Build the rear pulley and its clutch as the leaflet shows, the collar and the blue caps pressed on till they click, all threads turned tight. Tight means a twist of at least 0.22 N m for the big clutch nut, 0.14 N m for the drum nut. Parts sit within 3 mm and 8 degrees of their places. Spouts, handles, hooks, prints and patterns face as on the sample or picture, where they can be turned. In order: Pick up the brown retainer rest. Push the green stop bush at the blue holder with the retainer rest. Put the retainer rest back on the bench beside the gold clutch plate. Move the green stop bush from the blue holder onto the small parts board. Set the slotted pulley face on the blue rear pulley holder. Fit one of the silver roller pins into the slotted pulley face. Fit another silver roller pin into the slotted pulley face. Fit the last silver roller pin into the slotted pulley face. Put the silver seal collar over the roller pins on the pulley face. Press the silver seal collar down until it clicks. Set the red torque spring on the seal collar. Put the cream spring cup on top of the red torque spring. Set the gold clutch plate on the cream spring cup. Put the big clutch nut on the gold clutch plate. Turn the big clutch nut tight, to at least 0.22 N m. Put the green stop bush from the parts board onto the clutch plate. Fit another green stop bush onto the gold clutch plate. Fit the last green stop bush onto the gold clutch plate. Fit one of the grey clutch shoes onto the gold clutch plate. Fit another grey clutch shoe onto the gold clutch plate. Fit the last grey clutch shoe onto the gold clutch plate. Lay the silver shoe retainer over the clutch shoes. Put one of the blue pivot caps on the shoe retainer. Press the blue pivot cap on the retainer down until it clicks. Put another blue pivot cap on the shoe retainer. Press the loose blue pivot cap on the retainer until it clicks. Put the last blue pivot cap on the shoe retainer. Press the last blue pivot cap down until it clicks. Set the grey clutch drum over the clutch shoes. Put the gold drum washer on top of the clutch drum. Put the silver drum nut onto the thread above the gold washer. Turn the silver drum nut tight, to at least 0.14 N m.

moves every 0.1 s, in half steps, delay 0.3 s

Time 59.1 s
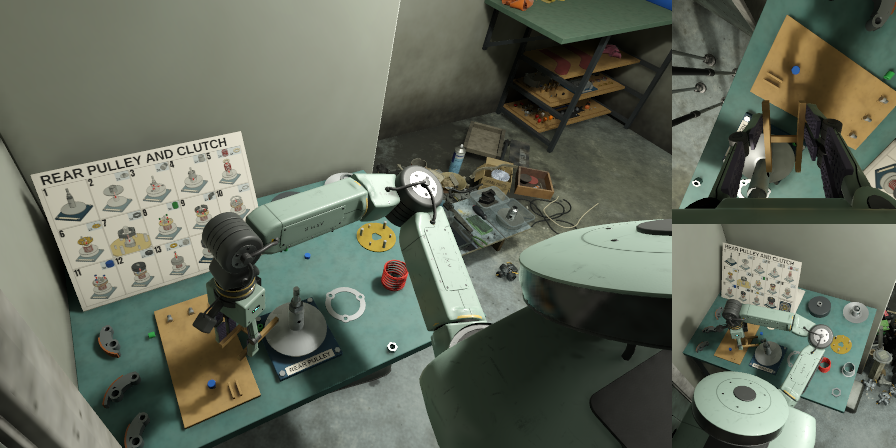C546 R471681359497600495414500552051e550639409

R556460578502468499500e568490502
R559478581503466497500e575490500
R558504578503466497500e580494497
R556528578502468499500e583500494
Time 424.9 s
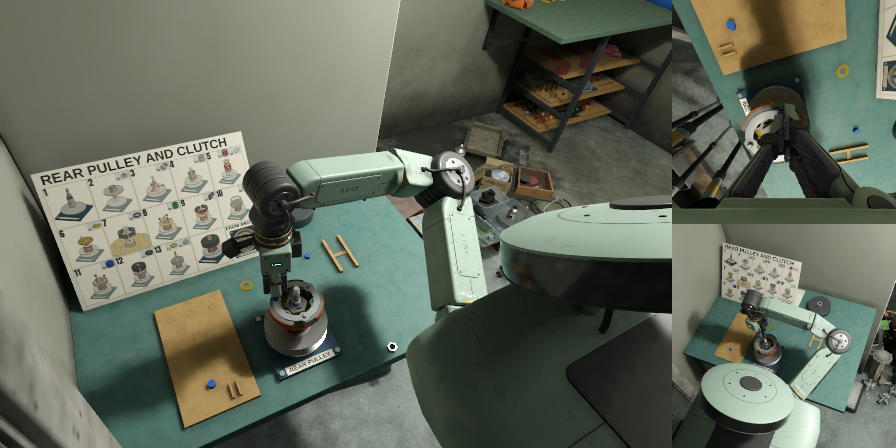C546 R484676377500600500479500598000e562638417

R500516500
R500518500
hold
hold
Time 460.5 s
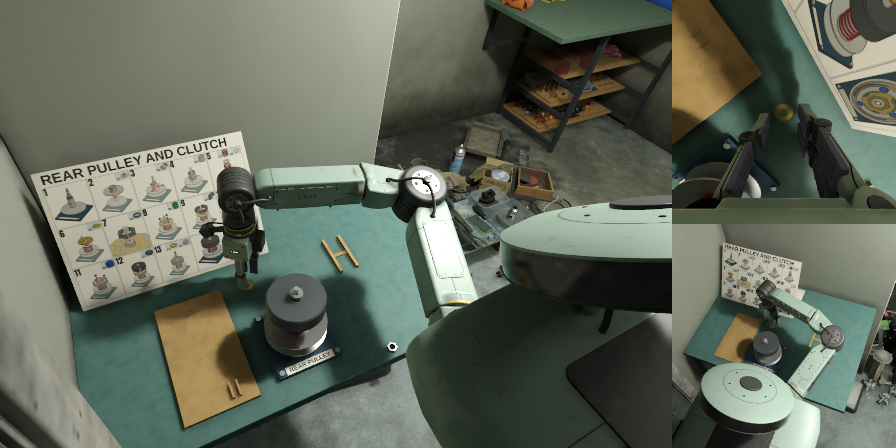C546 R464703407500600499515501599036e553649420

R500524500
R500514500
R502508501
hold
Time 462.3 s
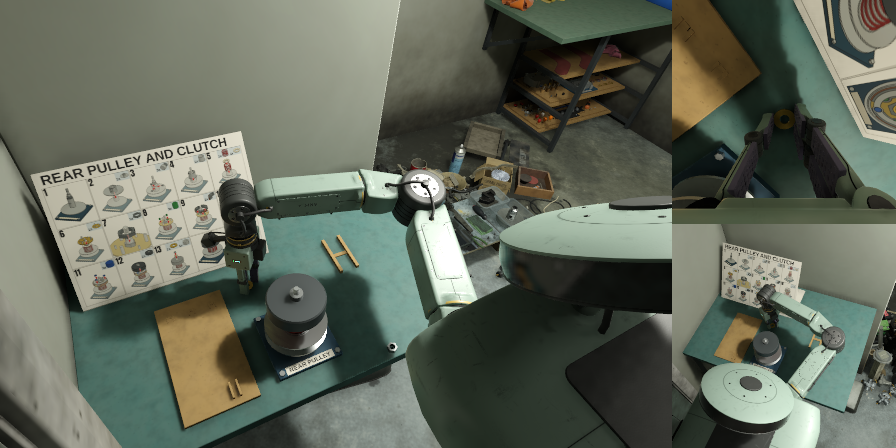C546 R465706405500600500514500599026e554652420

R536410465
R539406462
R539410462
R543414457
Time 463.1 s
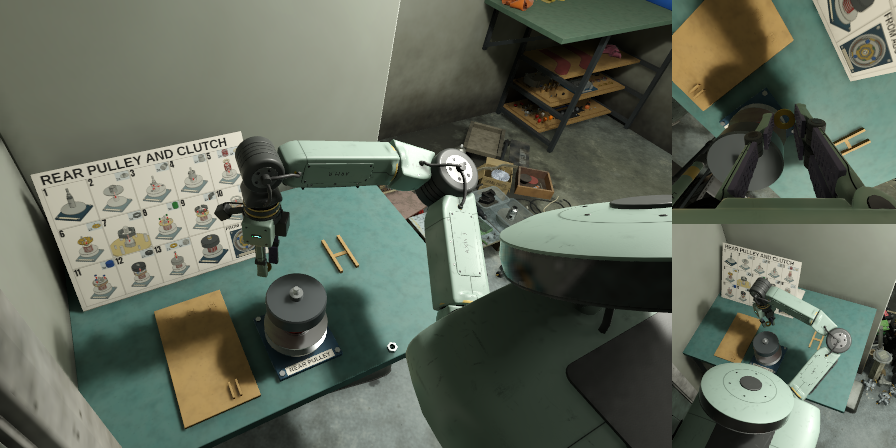C546 R480671390499600501514499599026e564633415

R551492451
R531504468
R515512484e503510503
hold
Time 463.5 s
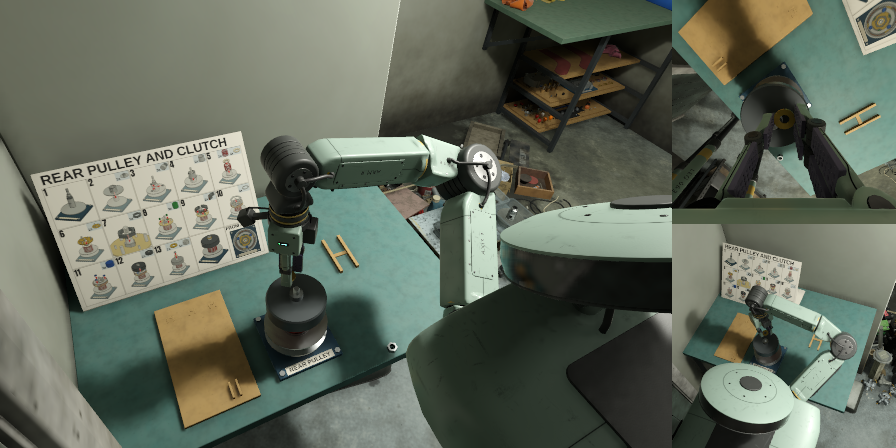C546 R493665378499600501514499599026e572629413

R500504500
hold
hold
hold
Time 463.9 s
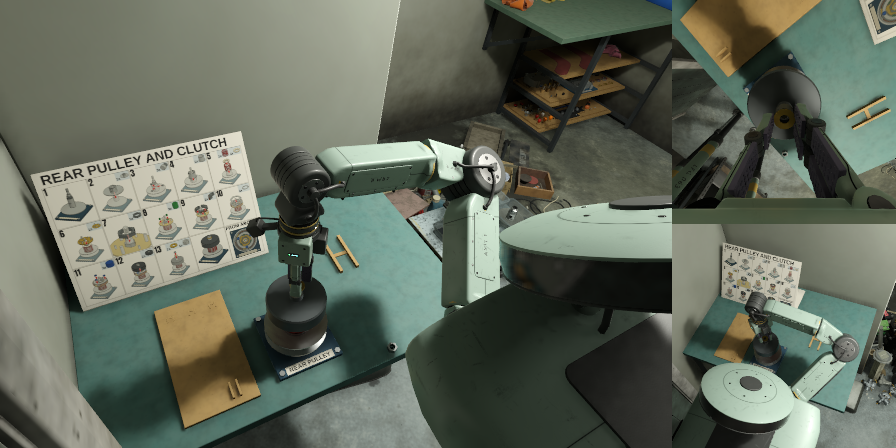C546 R495666376500600500514500599026e573630413

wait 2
R500504500
R500506500
R498510499
R498512499
R500512500
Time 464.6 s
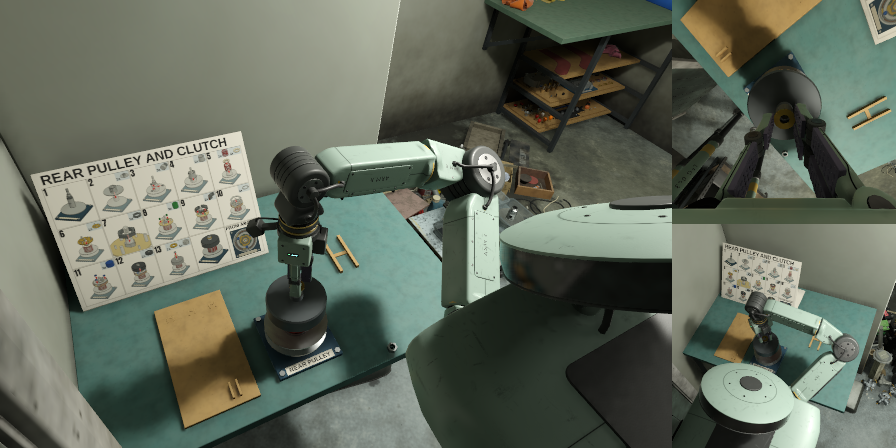C546 R495667376500600500514500599026e573630413

R500512500500502500500
R500512500
R500510500
R500508500
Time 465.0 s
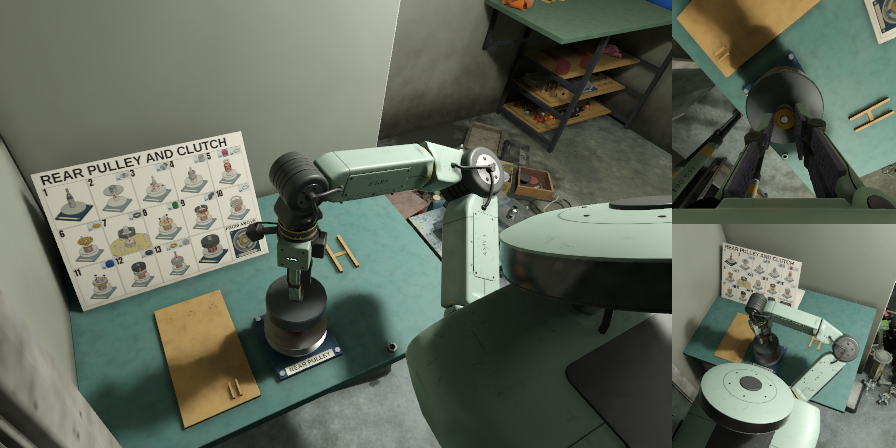C546 R494670376500600500514500599026e573631414

hold
hold
R500500500500500500511
hold
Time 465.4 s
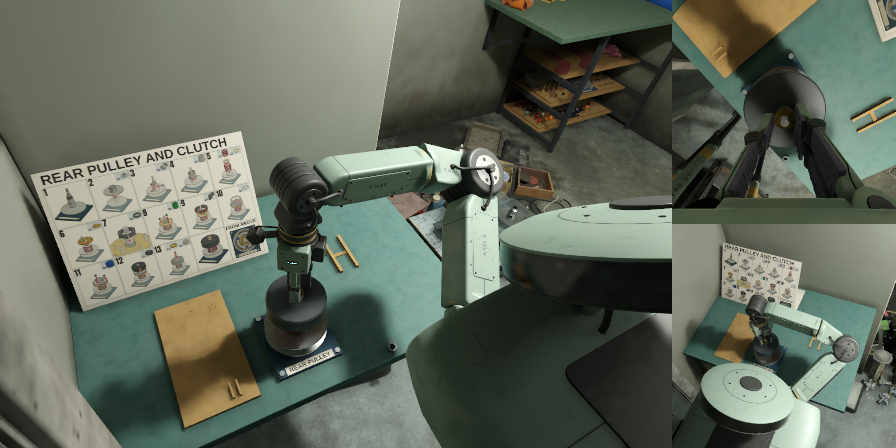C546 R494672375500600500514500599026e573632414

hold
hold
hold
hold
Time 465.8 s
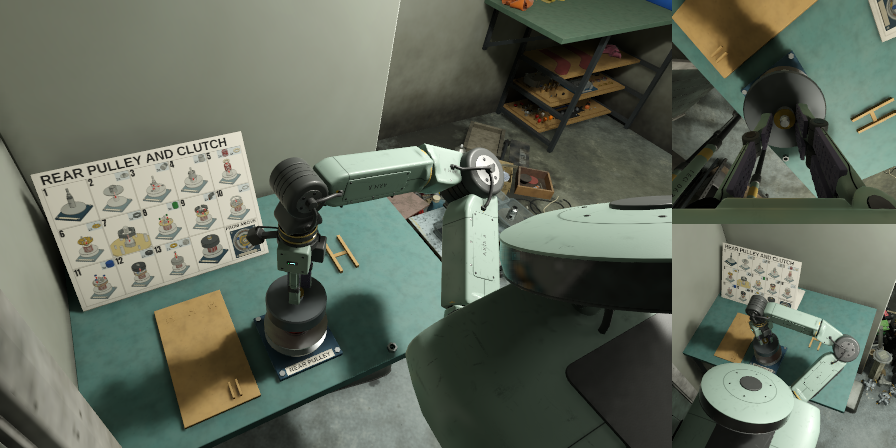C546 R494672375500600500514500599037e573632414

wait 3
R500492500
R500482500
R500472500
R500466500
R500468500
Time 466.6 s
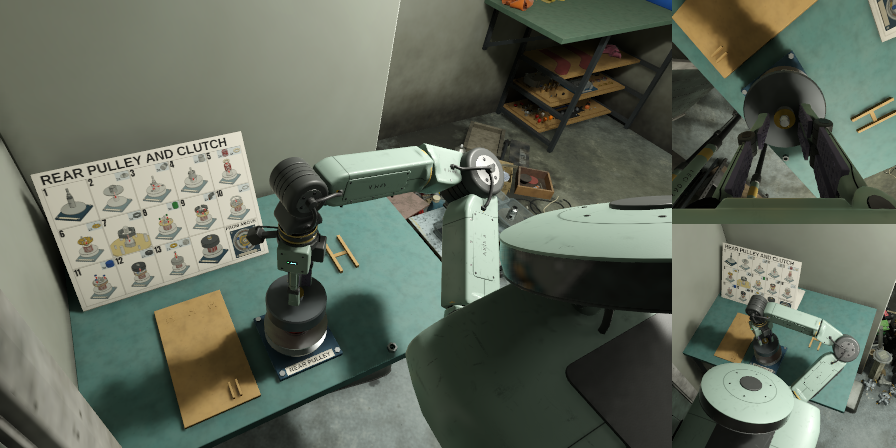C546 R494670376500600500514500599037e573631414

R500478500
R500490500
hold
R500500500
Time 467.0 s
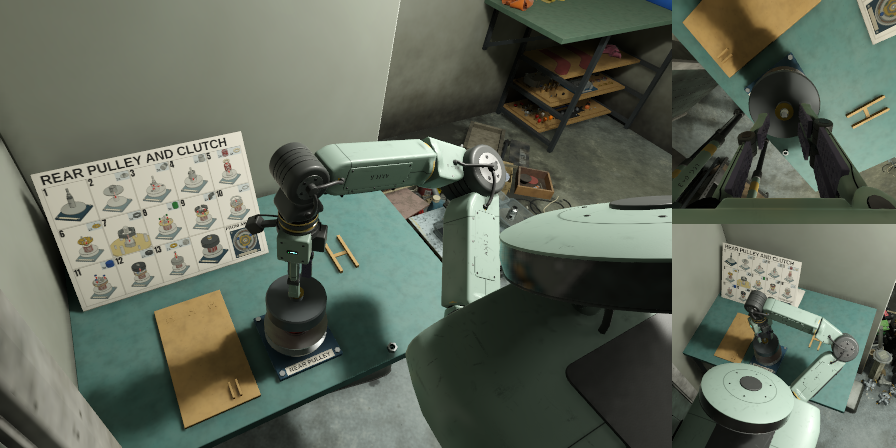C546 R494664376500600500515500599037e573628412

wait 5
R499500502
R499500504 B498501500
R500500508 B497501500
R499500510 B495502500
R498500514 B493502500
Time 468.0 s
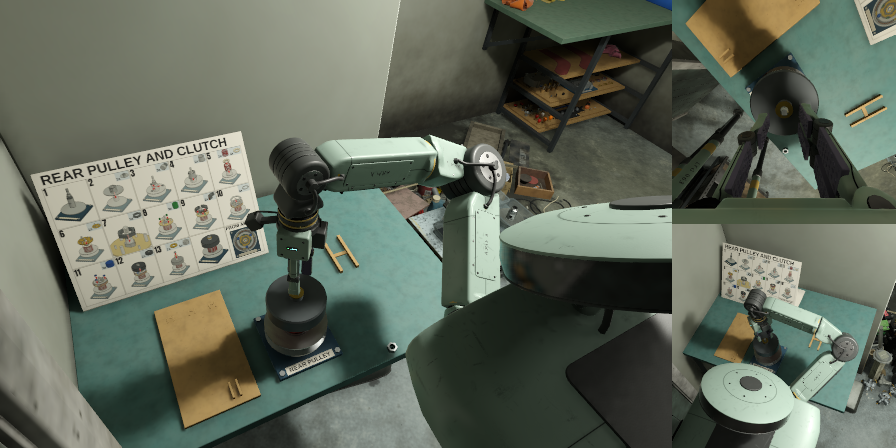C546 R494663376500600500514500599037e573628412

R497500516 B492503500
R499500518 B491504500
R497500524 B489504500
R496500526 B488504500
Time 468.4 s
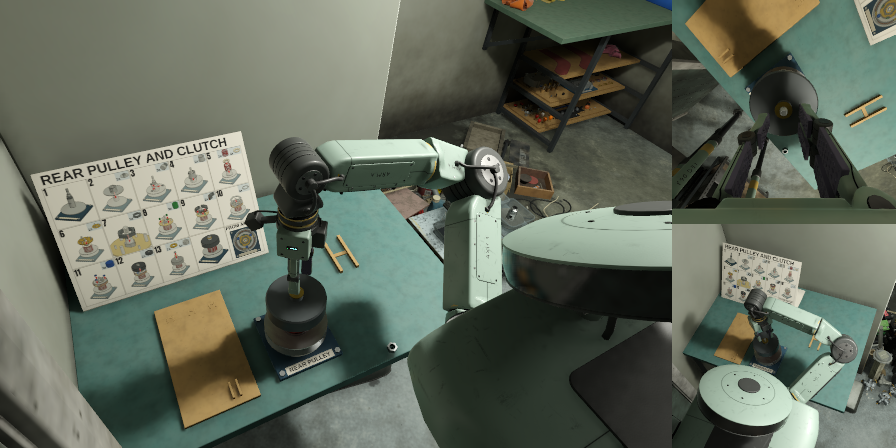C546 R494663376500600500514500599037e574629410

R496500526 B487504500
R495500530 B486505500
R496500528 B486505500
R495500530 B485506500
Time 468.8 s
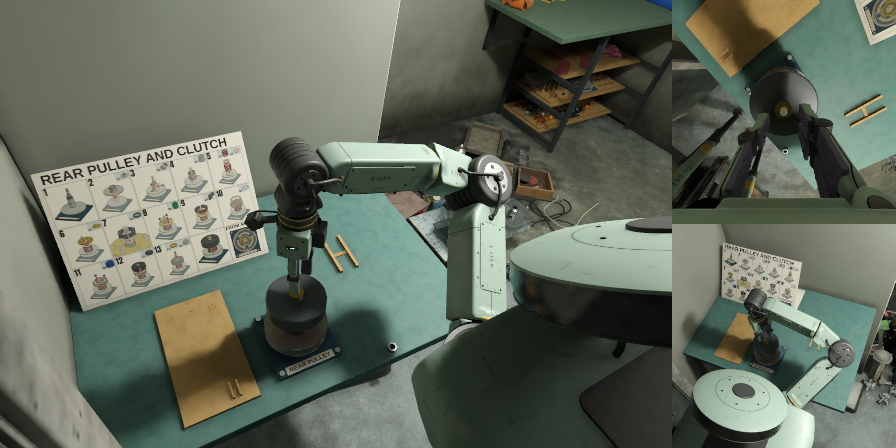C546 R494663376500600500514500599037e575631405

R496500532 B485506500
R496500532 B485506500
R495500530 B485505500
R495500530 B486505500
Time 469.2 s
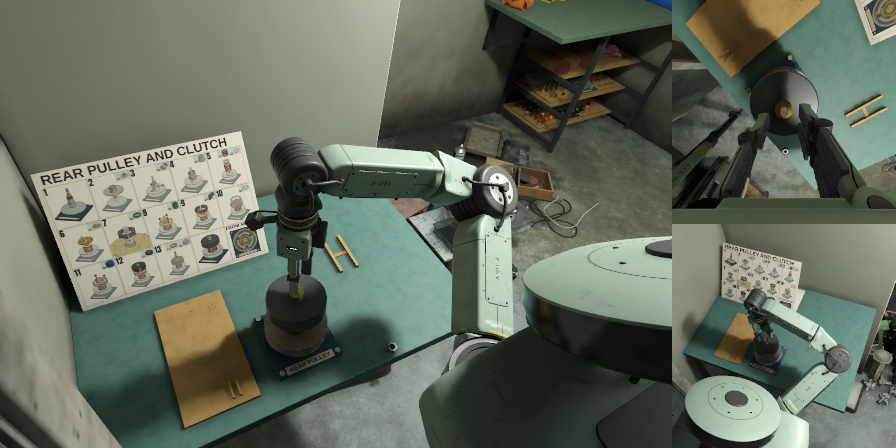C546 R494663376500600500514500599037e576632398

R497500530 B486505500
R496500528 B487505500
R497500524 B488504500
R497500524 B489504500
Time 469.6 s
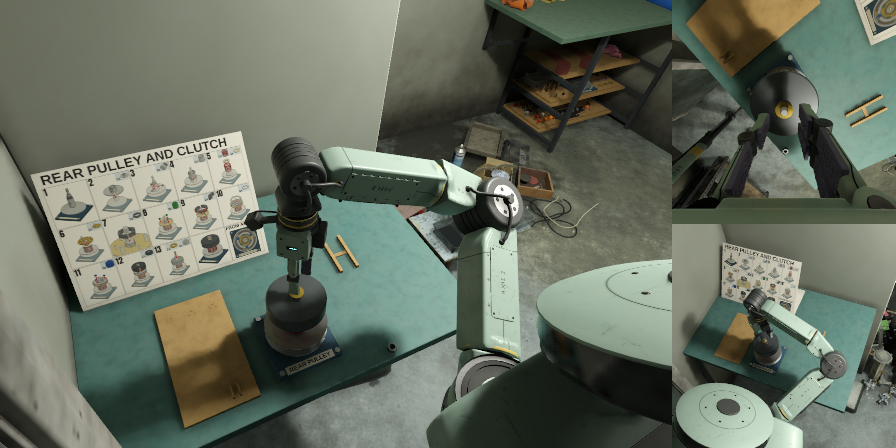C546 R494663376500600500514500599037e577633392

R497500522500500500500 B490504500
R497500516 B491503500
R497500516 B493502500
R498500512 B494502500
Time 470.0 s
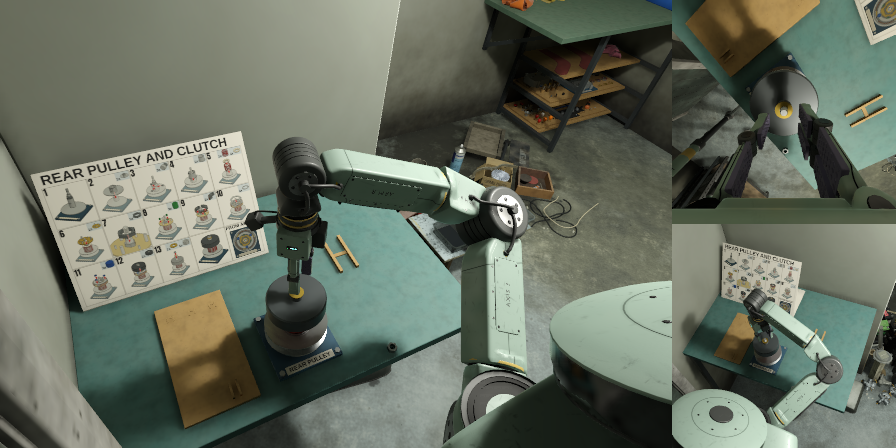C546 R494663376500600500515500599037e578634387

R498502508 B496502500
R499502504 B498501500
hold
R501500502
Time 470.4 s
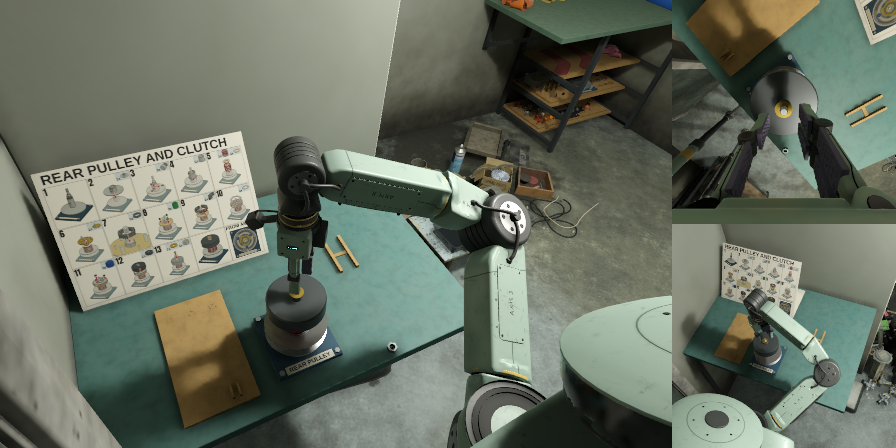C546 R494663376500600500514500599037e578635385

hold
hold
hold
hold
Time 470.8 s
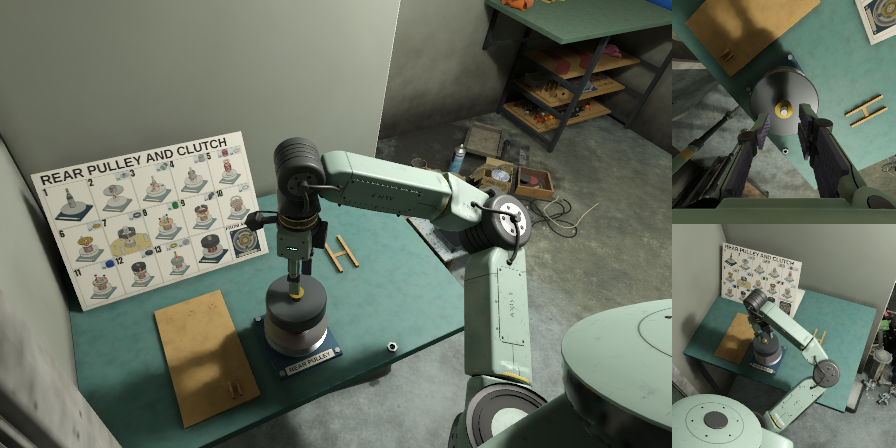C546 R494663376500600500514500599037e578635385

hold
R511502499500488500500
R526504497500472500494e526504497
R545508495500450500500e552494489
R561510492500430500500e564502488
R572516491500418500500e575512487
R578526492500414500500e582512479
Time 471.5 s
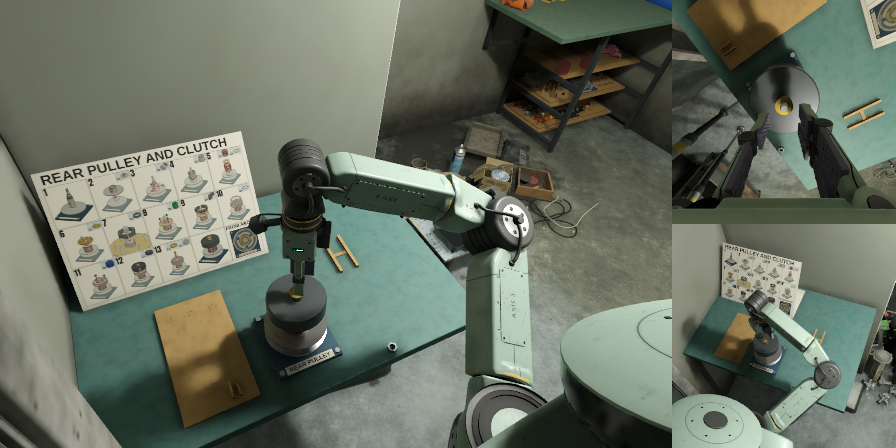C546 R498664375500600500499500600036e584635384

R578534492498414499500e586510472
R574542491498416499500e583514469
R571556493501418498500e579522468
R567568491501422498500e575528467
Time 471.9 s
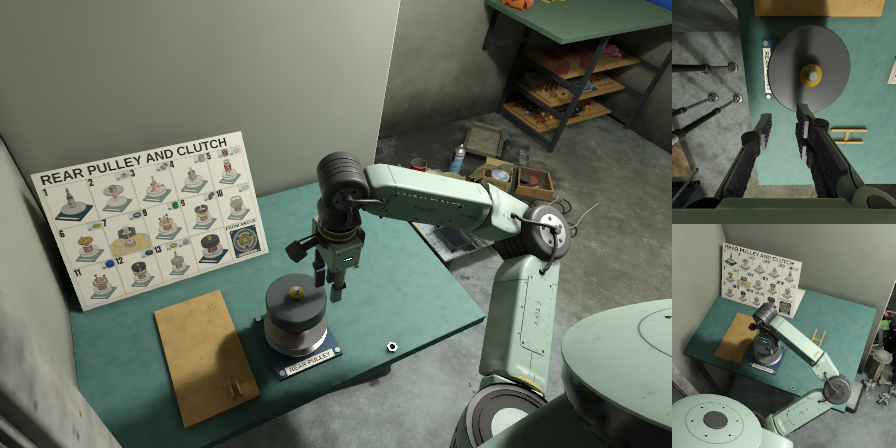C546 R514668373499600501441499581031e602637379

R565576493498426499500e577530461
R565580493498426499500e577526453
R563576492500428500500e567546460
R557568492500436500500e555550465
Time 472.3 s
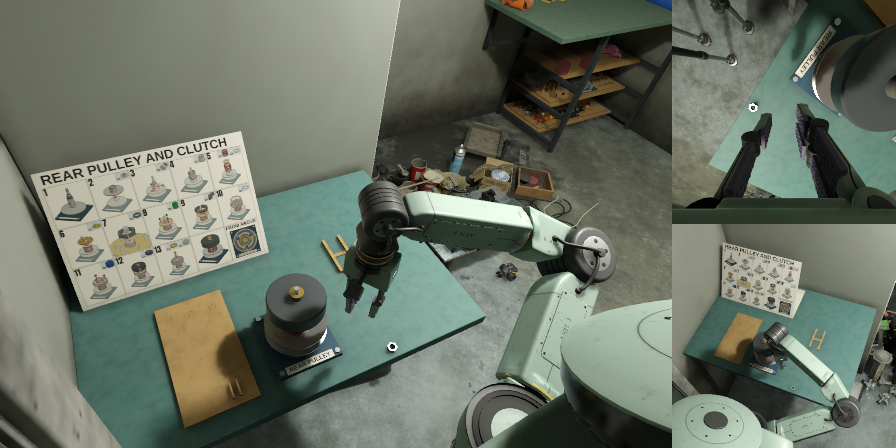C546 R530682372500600501405500532031e620643371

R541552496500452500500e542524465
R526534497501468498500e529508475
R513516498501484498500
hold
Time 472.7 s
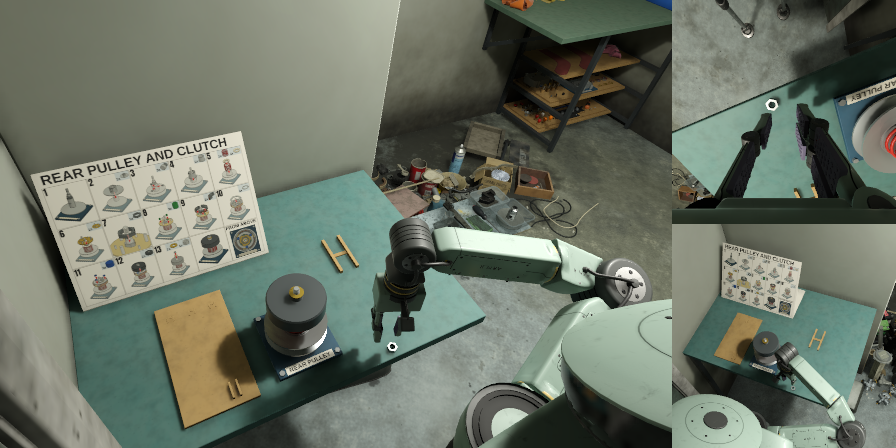C546 R543698370499600500402499483031e633652363

hold
R500498500500500500500
hold
hold
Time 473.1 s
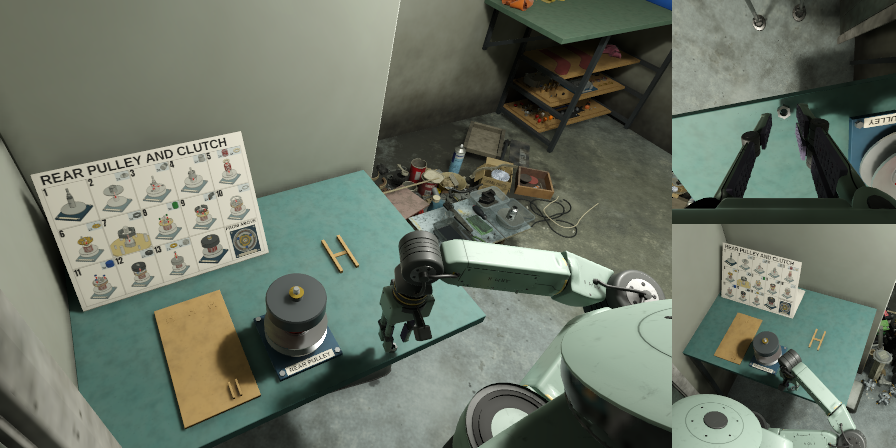C546 R545701370500600500404500472031e634652361

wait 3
R500510500500494500500
R500518500500488500500
R500528500500484500500
R500534500500484500500
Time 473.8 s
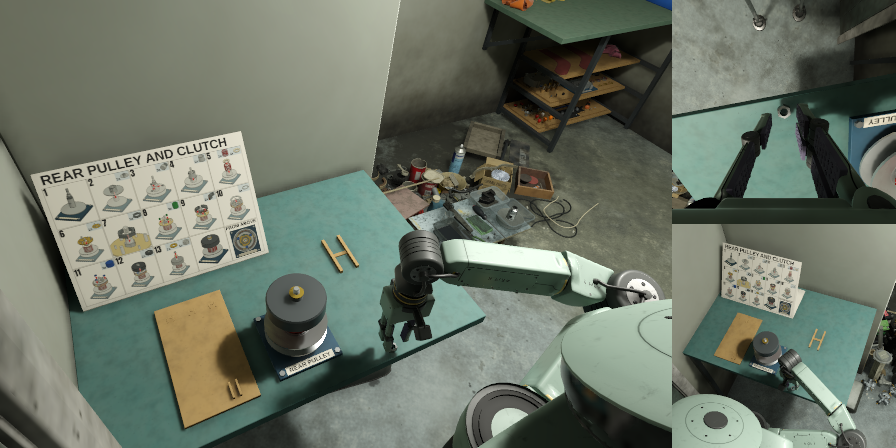C546 R545702370500600500404500470031e635653361

R500526500500490500500
R500514500
R500506500500498500500
hold
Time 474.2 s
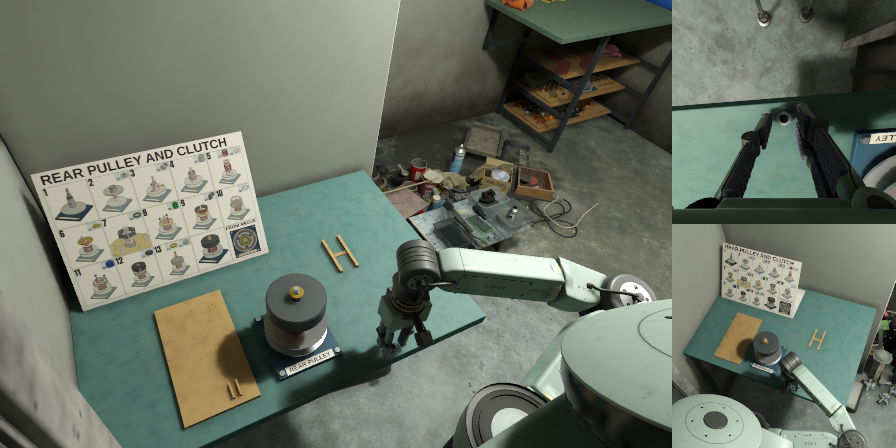C546 R545708370500600500408500461031e635658362

hold
R500498500500500500482
hold
R500500500
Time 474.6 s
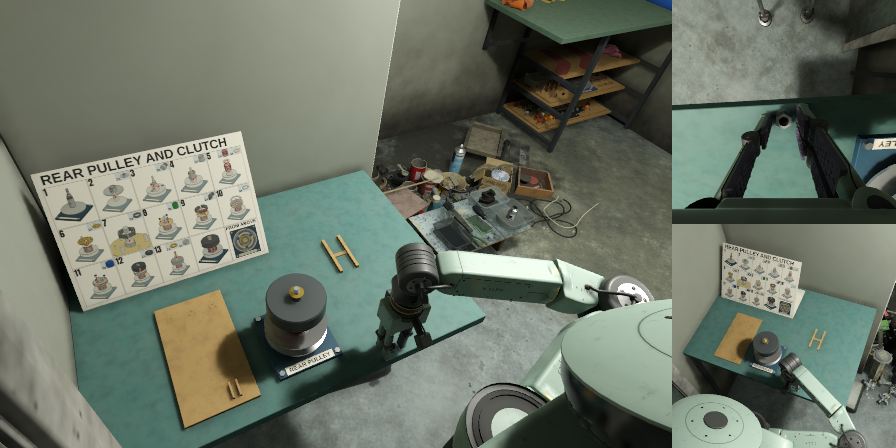C546 R545709370500600500408500460031e635658362

hold
hold
hold
R500500500500500500492
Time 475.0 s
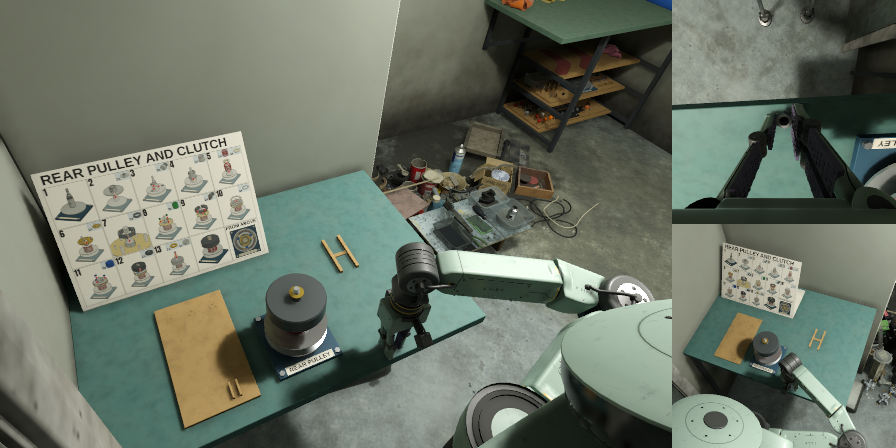C546 R545709370500600500408500460019e635658362

hold
hold
hold
hold
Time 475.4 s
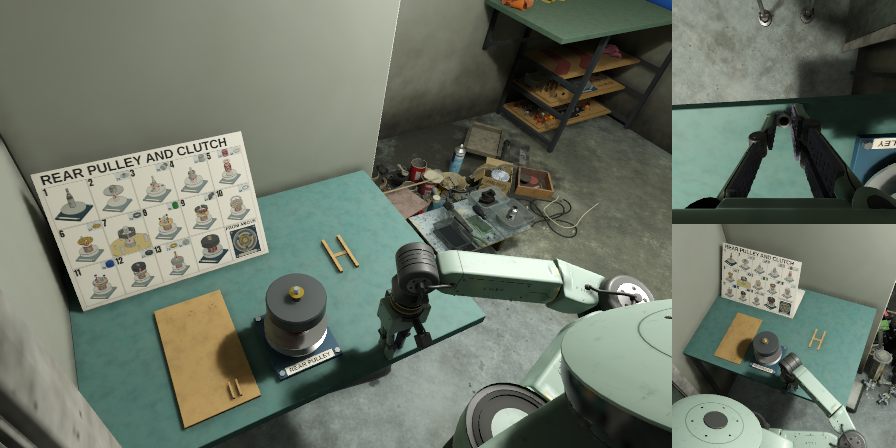C546 R545709370500600500408500460019e635658362

R498492501
R494480500500496500500
R482460503500488500500
R467444505500480500500
R455432505500470500500e450456535
R444424506500464500500e443428529
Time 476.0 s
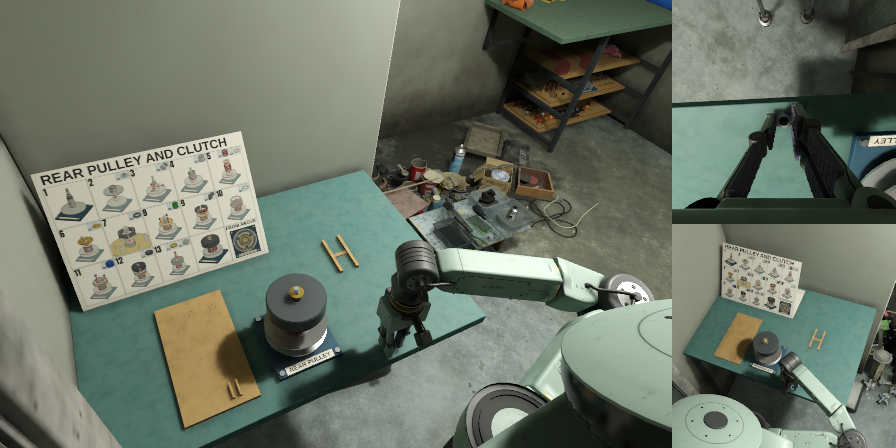C546 R544705370500600500410500457019e633656364

R439422507500462500500e438426525
R439422508500462500500
R437424508500460500500
R435428507500458500500
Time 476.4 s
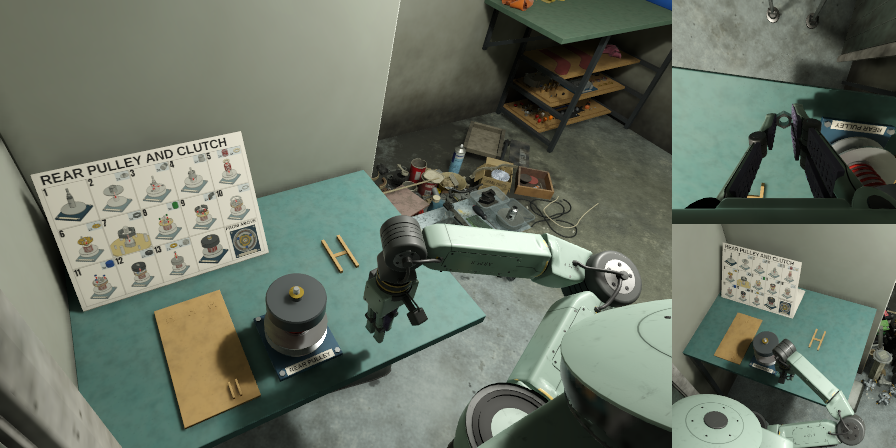C546 R534690371500600500422500438019e621642371

R429436507500454500500
R422446509499450502500
R417460512499448502500e408488528
R413468511502446501500
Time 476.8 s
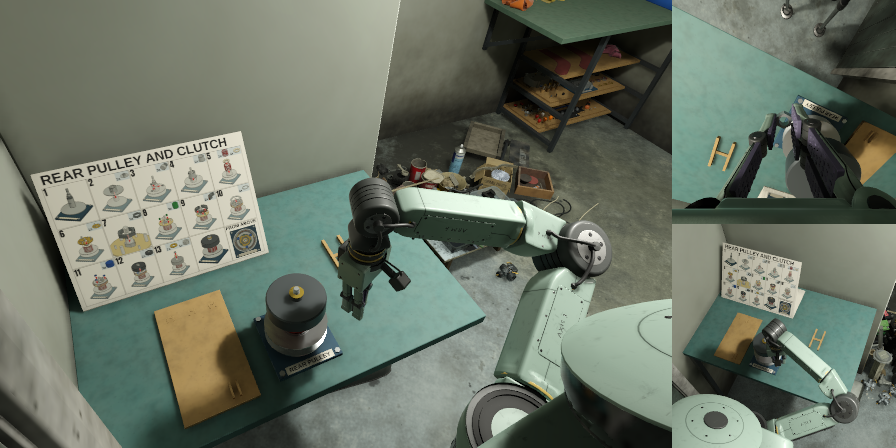C546 R519673373501600500445500416019e603636379

R422482509502450501500
R441498507501462502500
R465508504501478502500
R485512502502490501500
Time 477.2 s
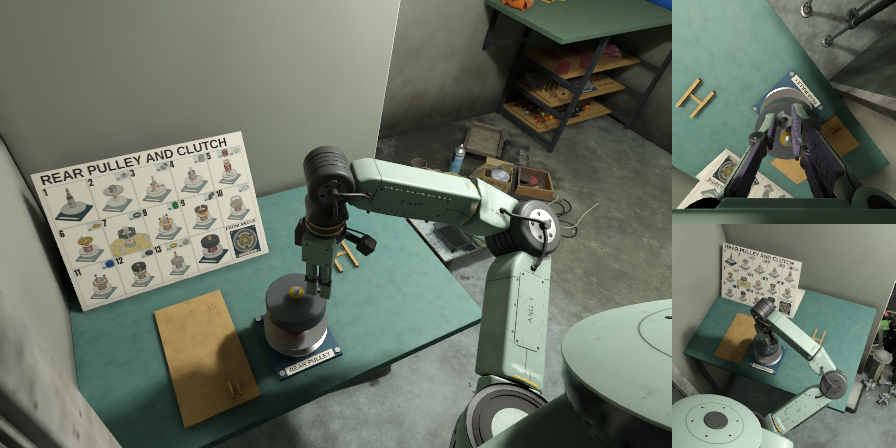C546 R501664375501600499483500402019e583635384

hold
hold
hold
hold
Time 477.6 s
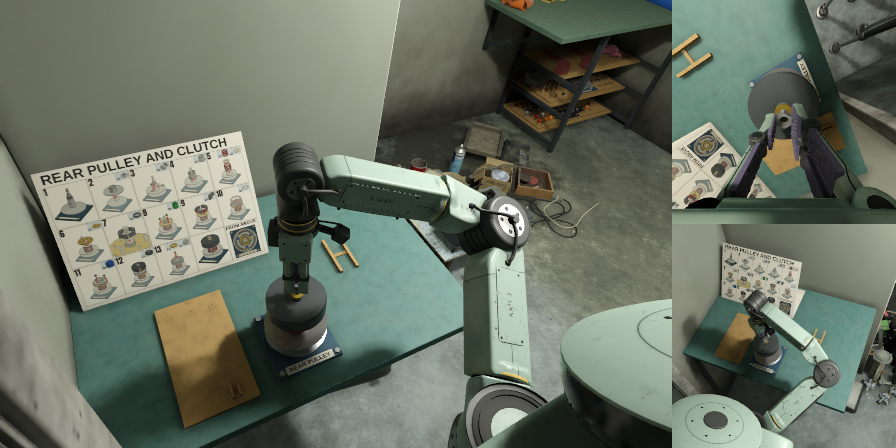C546 R494666376501600500498500400019e578636385

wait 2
R499504502
R499506502
R500510500498500501500
R502510501
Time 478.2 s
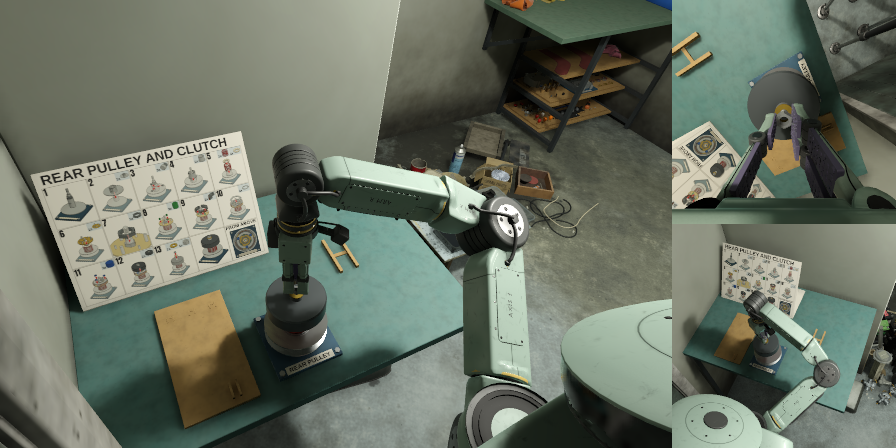C546 R494666376500600500498500400019e578636385

R502510501
R500510500
R500508500
hold
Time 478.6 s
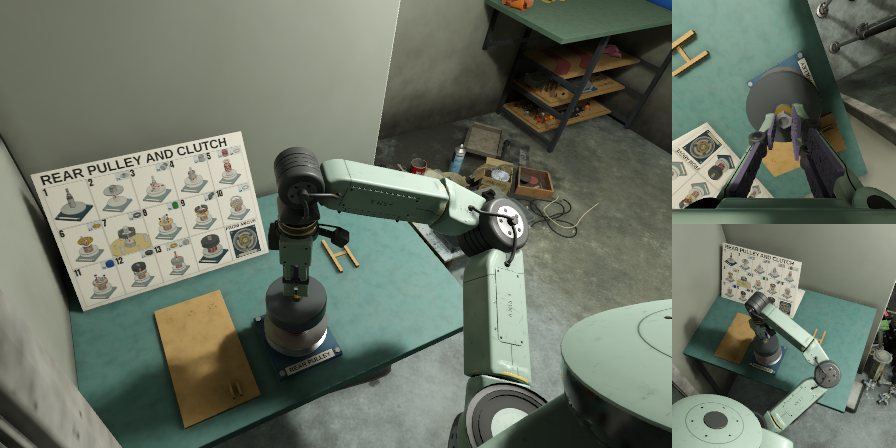C546 R494668376500600499498499400019e579638386

hold
R500504500501546498500
R500504500501594498500e517456480
R502504501500608500500
R502504501501610498500
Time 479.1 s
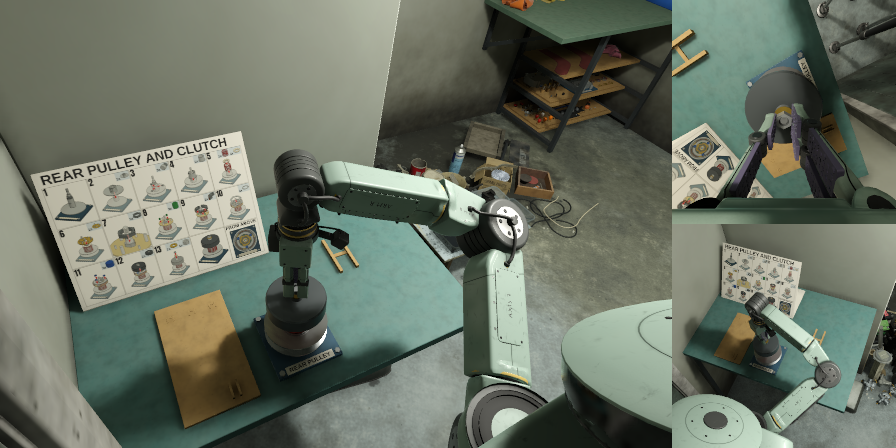C546 R494669376500600499493499400019e579637385

R502504501501612498500e505480489
R500504500501612498500e500500500
R500504500499610498500e501496498
R500504500500608500500e501498498
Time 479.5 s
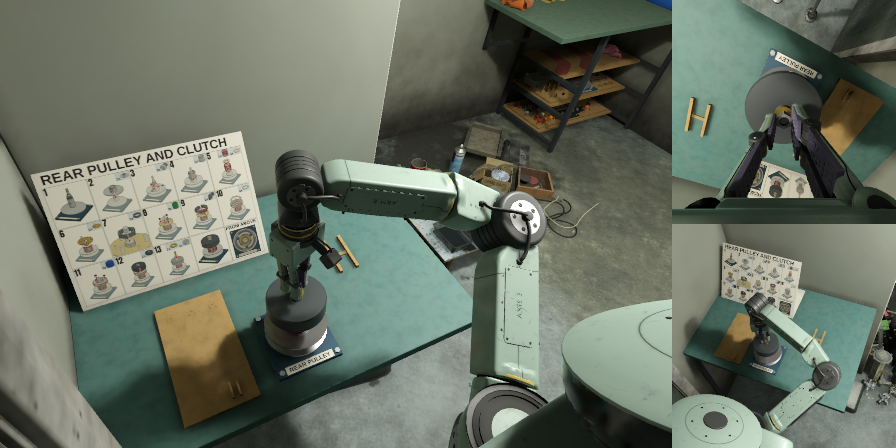C546 R494669376500600500423500436019e582629381

R502502501501610498500e499508504
R502502501501610498500e499502502
R502502501500608500500e500500500
R500502500500610500500e501496498
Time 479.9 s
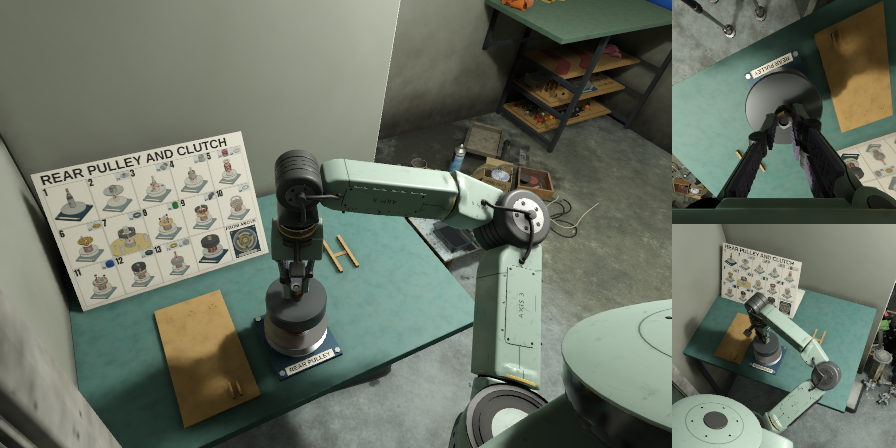C546 R494669376500600500401500515019e582629381

R500502500499610498500e500498500
R502502501501610498500e499508504
R502502501501610498500e500502500
R502502501500604500500e500500500
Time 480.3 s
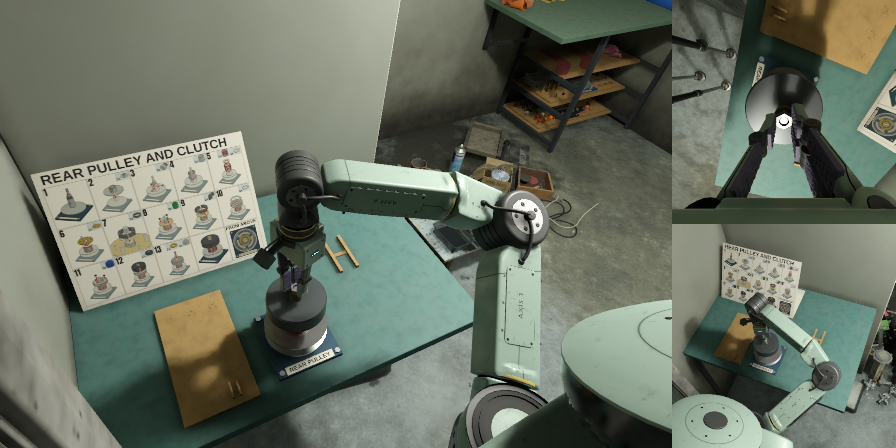C546 R494669376500600500444500583019e582628381

R500502500500580500500
R500502500499552498500e501492496
R502502501499540498500e498504501
R502502501500536500500e498514508
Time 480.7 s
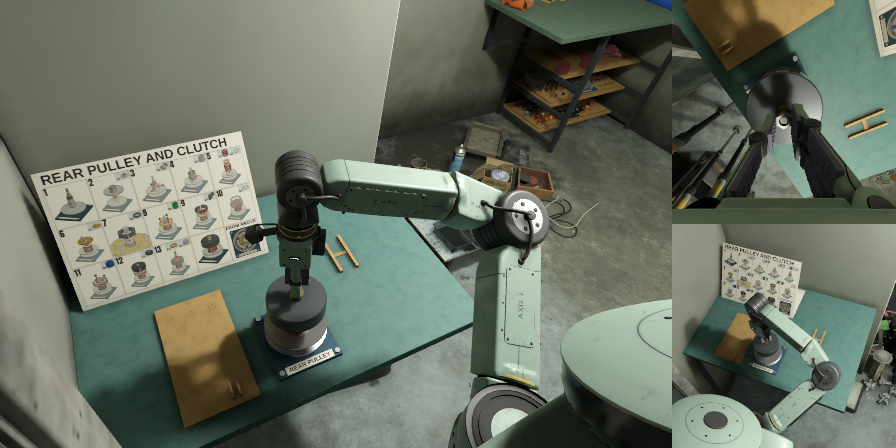C546 R494669376499600500519500598019e582628381

R502502501500536500500
R500502500500540500500
R500502500501566498500e500500500
R500502500501594498500e496512507
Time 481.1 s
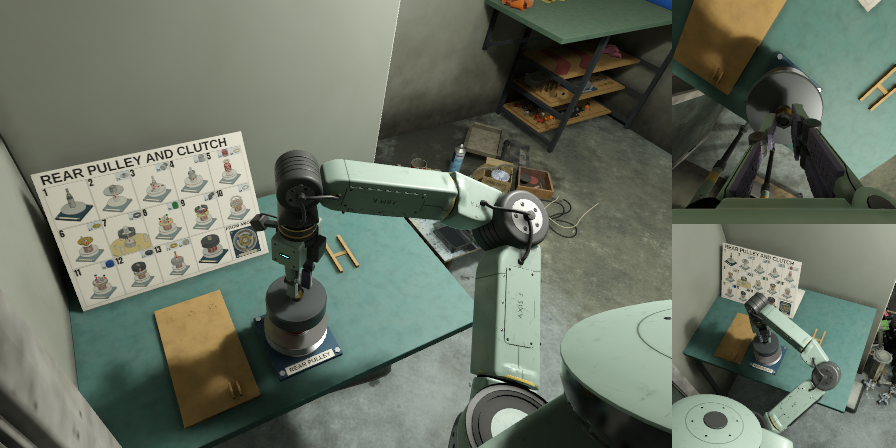C546 R494669376500600500548500588019e582629381

R502502501498606499500e500502500
R502502501500610500500e500500500
R502502501501610498500e501498498
R500502500499608498500e499496498
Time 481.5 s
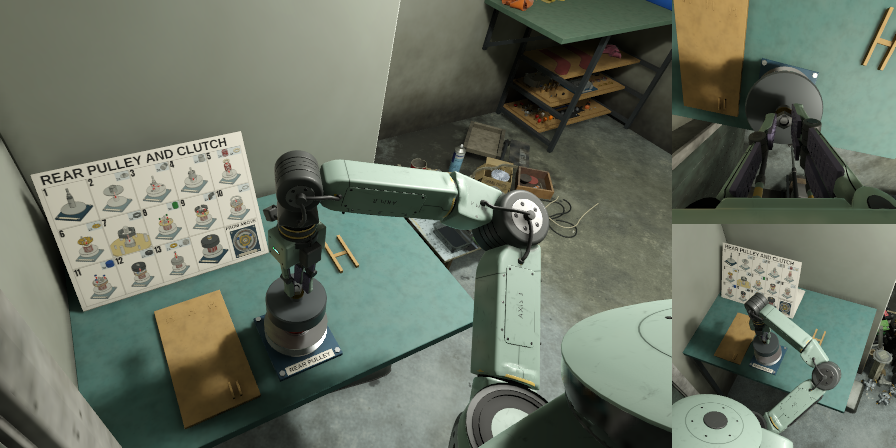C546 R494669376500600500588500548019e582629381

R500502500499608498500e498498499
R500502500501600498500e500498500
R502502501501562498500
hold
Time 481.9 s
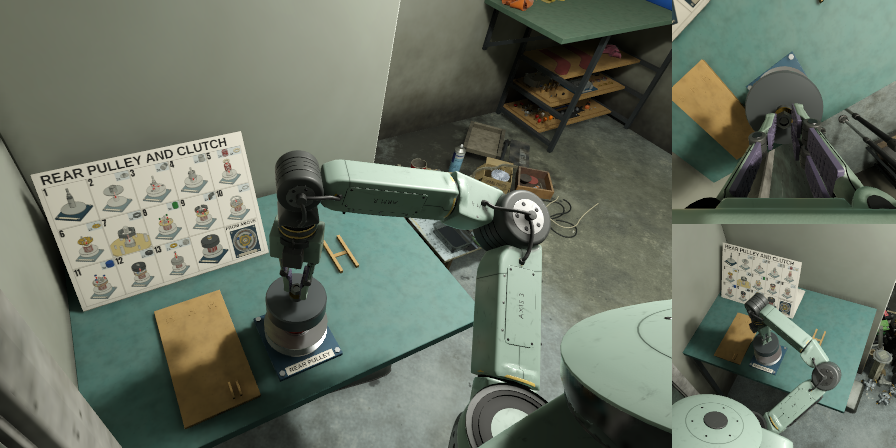C546 R494669376500600500594500466019e582628381

hold
R500502500500500500500
hold
R502502501500498500510
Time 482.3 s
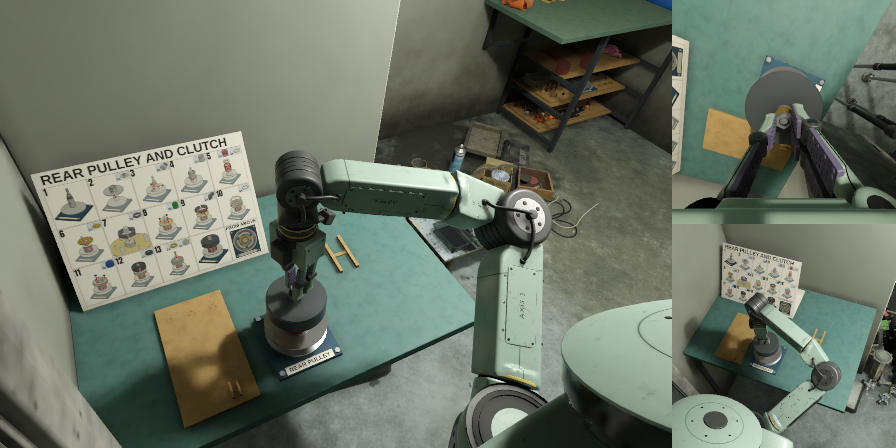C546 R494669376500600500575500434019e582627381

R502502501500498500509
R500502500
hold
R499500502500492500500
R499500502500456500500
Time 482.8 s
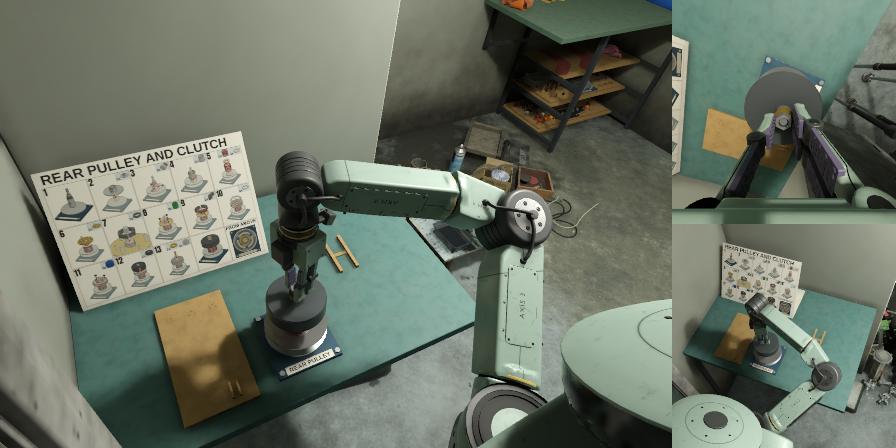C546 R494669376500600500575500434028e583627381

R500500500500416500500
R500500500500398500500e484548524
R500500500500396500500
R500502500500394500500e491520510
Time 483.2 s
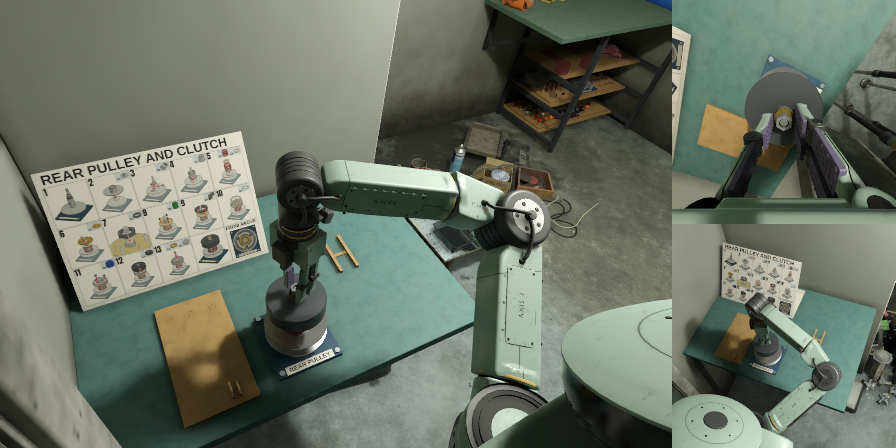C546 R494669376500600500588500453028e581631383

R500502500500394500500e498504501
R500500500500394500500e498498499
R500498500500396500500e502496499
R500500500499394502500e500500500
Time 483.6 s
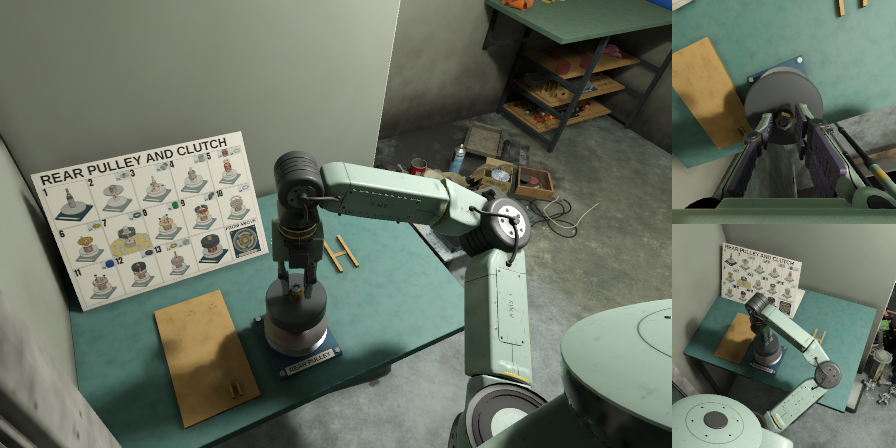C546 R494670376500600500595500531028e579637386

R501500498499396502500e502502501
R500500500500394500500e499504502
R500500500500392500500e501494498
R500500500500392500500e501496498
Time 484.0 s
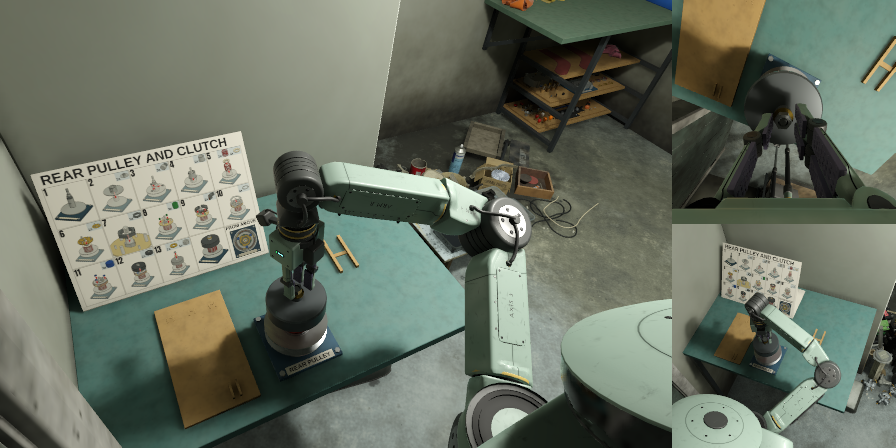C546 R494669376500600499544501590028e579637386

R500500500499394502500e502498499
R500500500499394502500e499506502
R500500500500394500500e499504502
R500500500500396500500e501496498
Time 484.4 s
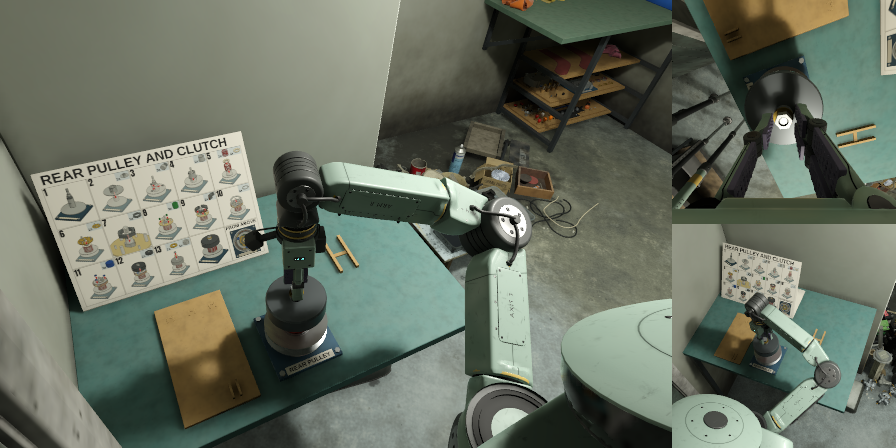C546 R494669376500600500466500594028e579637385

R500500500500394500500e500498500
R500500500500396500500e502496499
R500500500499396502500e499506502
R500500500499392502500e500502500
